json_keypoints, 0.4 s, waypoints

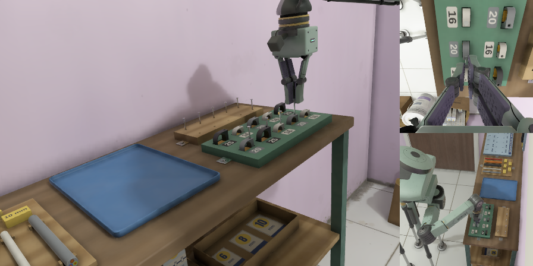R 533 -113 78, 0 0 -100, 100 1 0, 5. Base. Camera 150 525 268, 71 -62 -33, -68 -72 -13
{"arm": {"points": [533.6, -113.3, 197.5, 521.2, -113.0, 77.5, 545.7, -112.9, 77.5]}, "base": [0.0, 0.0, 0.000]}

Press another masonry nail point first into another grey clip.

{"arm": {"points": [534.4, -112.9, 177.6, 523.4, -112.6, 57.7, 543.5, -112.6, 57.5]}, "base": [-0.1, -0.1, 0.000]}
